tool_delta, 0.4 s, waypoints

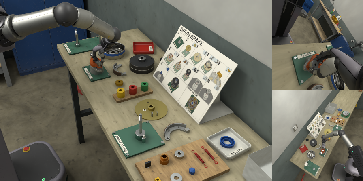R -187 804 1354, 1 100 0, -79 1 61, 20, tips 14 22 104, 20 55 105, 5 55 105, -9 36 47. Base. Camera 898, 0 59 81, 100 0 0

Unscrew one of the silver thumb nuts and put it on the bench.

R500501499499500430485t501519494i499492498m500494498r500500500 B500500500
